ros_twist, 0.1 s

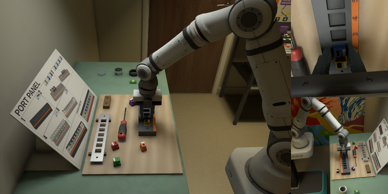R 469 -274 58, -1 1 -100, -100 2 1, 31. Base. Camera 529 409 674, -6 -80 -60, -100 5 3

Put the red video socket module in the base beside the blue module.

twist: {linear: {x: 0.045, y: 0.063, z: 0.061}, angular: {x: -0.08, y: -0.18, z: 0.17}}
gripper: {position: 0.031}
cmd_vel: {linear: {x: 0.000, y: 0.000}, angular: {z: 0.00}}
